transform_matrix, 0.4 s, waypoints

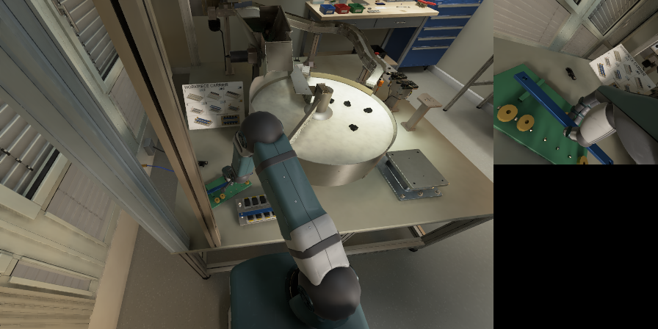R 579 204 70, 4 -6 -100, 90 43 2, 12, tips 16 33 124, 24 60 125, 7 60 125. Base. Camera 15 167 919, 62 -5 -79, -8 -100 0
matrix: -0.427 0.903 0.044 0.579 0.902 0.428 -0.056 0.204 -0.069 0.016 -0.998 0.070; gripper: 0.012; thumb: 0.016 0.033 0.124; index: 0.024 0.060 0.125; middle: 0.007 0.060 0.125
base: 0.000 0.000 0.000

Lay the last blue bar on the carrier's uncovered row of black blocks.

matrix: -0.194 0.980 0.033 0.502 0.980 0.195 -0.032 0.077 -0.037 0.026 -0.999 0.091; gripper: 0.000; thumb: 0.019 0.057 0.115; index: 0.022 0.046 0.120; middle: 0.006 0.049 0.120
base: 0.000 0.000 0.001
